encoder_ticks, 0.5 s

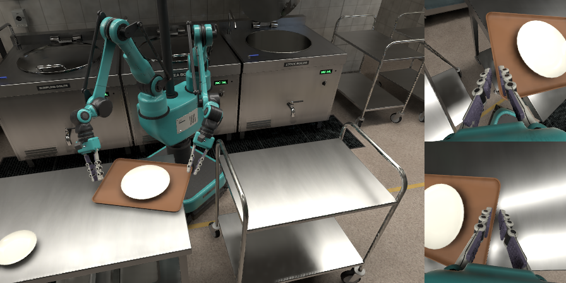R joints 80 27 148 28 71 -23, 237 -668 795, 50 -24 -84, -79 -51 -33, 17. L joints -40 47 133 29 62 -18, 508 -369 792, 9 -63 -77, -79 -52 33, 17. Torso joints 27. Camera 1221 -1054 1699, -52 60 -61, 75 66 0
2954,2359,3733,2368,2858,1791,17,1590,2580,3564,2375,2751,1845,17,27

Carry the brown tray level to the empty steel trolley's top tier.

2934,2417,3771,2362,2848,1810,17,1577,2630,3570,2369,2745,1858,17,27
